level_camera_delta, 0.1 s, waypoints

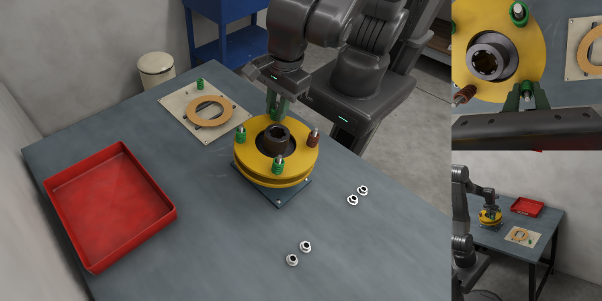R 113 443 488, 0 100 0, -65 0 76, 23. Base. Camera 581, -1 77 64, 100 1 0

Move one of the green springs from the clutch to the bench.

R501448499500499500493 B500500500
